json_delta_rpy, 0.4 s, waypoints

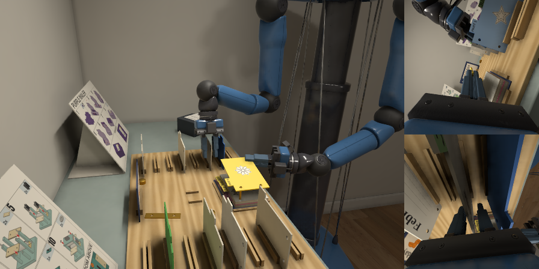R 371 -303 72, 21 18 -96, -66 75 0, 28. L 381 -157 90, 41 -91 4, -10 -8 -99, 2. Base. Camera 1171 103 489, -82 -45 -36, -49 87 1

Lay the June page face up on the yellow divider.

{"right": {"position": {"x": 0.0, "y": -0.1, "z": -0.3}, "grip": 0.00}, "left": {"position": {"x": -0.3, "y": 0.5, "z": -7.6}, "grip": 0.00}, "base": {"forward": 0.1, "left": 0.2, "turn_left": 0.0}}
